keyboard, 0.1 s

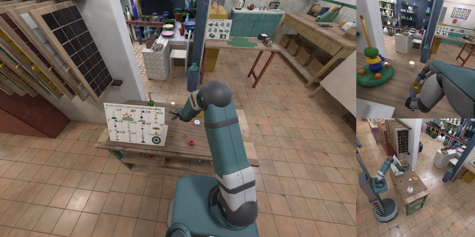R -33 713 589, -50 85 14, 30 1 96, 14, tips 17 26 107, 18 66 108, 6 44 66. Base. Head 7 52. Camera 847, 0 79 62, 100 0 0

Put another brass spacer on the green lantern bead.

> a12 r16 w10 q1 x14
